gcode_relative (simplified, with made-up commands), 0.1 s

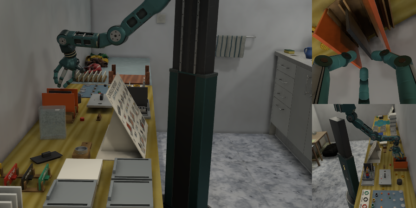R 359 -480 172, 28 -29 -92, 91 -23 35, 34, tips 0 -25 152, 22 12 152, -22 13 152. Base. Camera 1470 1143 620, -72 -63 -27, -66 75 3

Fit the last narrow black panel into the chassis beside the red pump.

G91 G1 X0.1 Y-0.2 Z-8.1
